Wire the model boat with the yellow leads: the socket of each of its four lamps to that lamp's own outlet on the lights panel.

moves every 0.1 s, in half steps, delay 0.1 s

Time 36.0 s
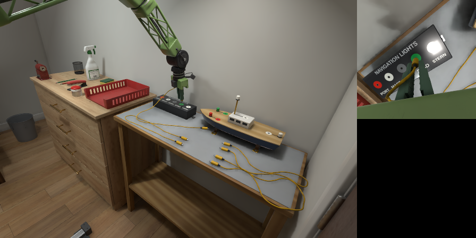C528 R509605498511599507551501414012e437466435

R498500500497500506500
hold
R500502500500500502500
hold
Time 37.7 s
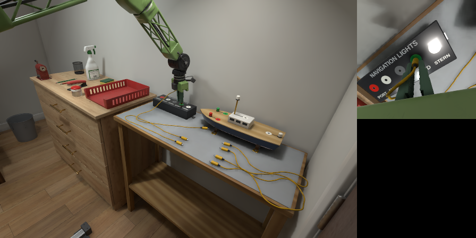C528 R509610498510599506551500414012e439471437

R500526500
R500524500
hold
hold
R500514500
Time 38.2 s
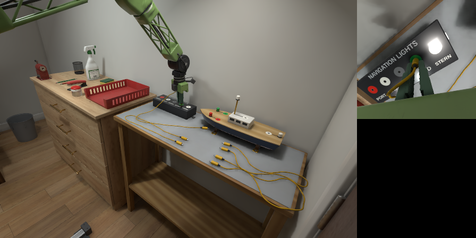C528 R509611499510599506551500414012e439471437

R500506500
R500500500
R500496500
hold
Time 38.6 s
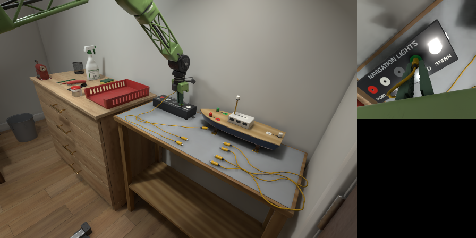C528 R509611499509599506551500414013e439471437

hold
R500498500500500500512
hold
hold
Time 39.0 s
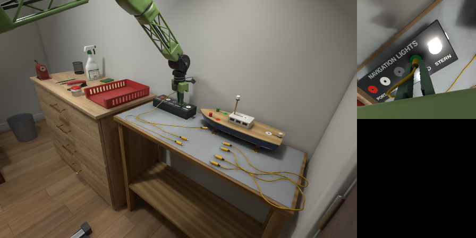C528 R509610499509599506551500414025e439471437

hold
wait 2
R498486500
R498468498
R499442494500498498500
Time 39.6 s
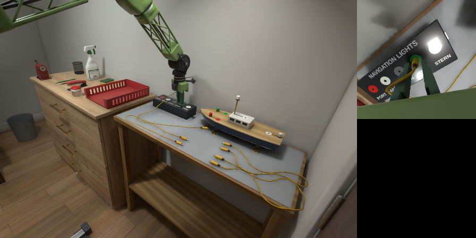C528 R509610498509599506551500414025e438470437

R499426488498492496503
R506418476489476489503
R515422465480460480500
R520438460474450477500
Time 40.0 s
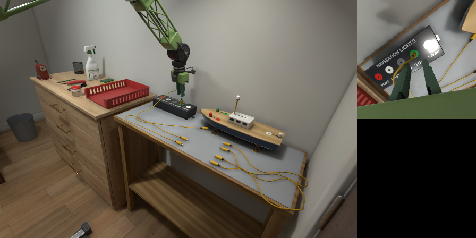C528 R509595496513599504558495419028e434459433

R522454456472448477500
R526472454470448479500
R525484452470448481503
R524492454467450485500
